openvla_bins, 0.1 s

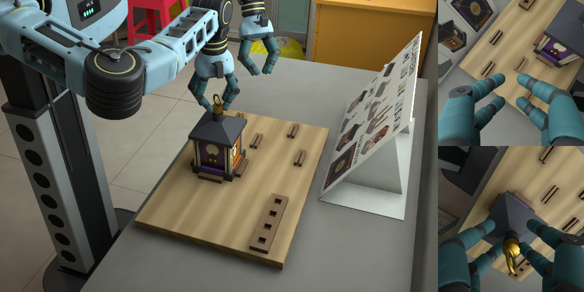R -8 -102 1087, 3 78 62, 96 -18 19, 41, tips 19 -28 131, 19 28 131, -19 17 132, -19 -17 131. L 107 -197 1209, 14 98 15, -97 17 -16, 15, tips 19 15 131, 19 -15 131, -19 -16 131, -19 15 131. Base. Camera 798, -3 -78 -62

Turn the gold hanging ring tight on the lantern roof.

131 128 127 129 160 154 92 128 128 128 128 128 128 128 128 128 128 128 128 128 128 128 128 128 128 35 128 128 128 128 128 128 128 128 128 128 128 128 128 128 128
